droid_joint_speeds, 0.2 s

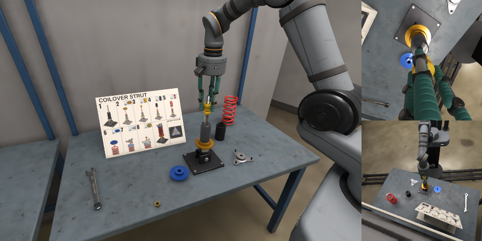R joints 24 -17 29 92 -19 69 9, 591 -112 304, 1 0 -100, -57 -82 -1, 36. Torso joints 797. Base. Camera 152 423 646, 64 -57 -52, -66 -75 0

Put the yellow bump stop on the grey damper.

[0.01, -0.02, 0.21, 0.25, 0.18, -0.57, 0.18, 0.75, 0.000, 0.000, 0.000, 0.00]
